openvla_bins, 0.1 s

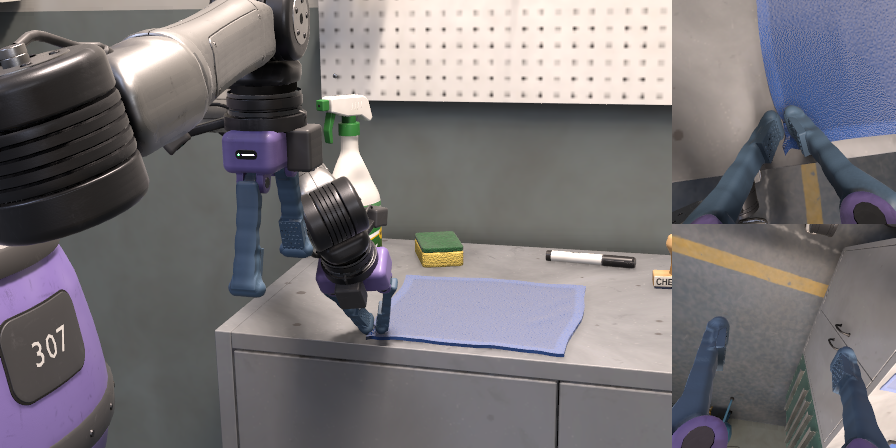R -55 34 908, 3 97 26, 32 -25 91, 100. L 49 125 1341, 26 65 71, 96 -8 -27, 3. Camera 485, -3 -97 -26

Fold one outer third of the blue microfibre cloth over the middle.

128 128 128 128 128 128 255 130 128 128 128 128 128 0
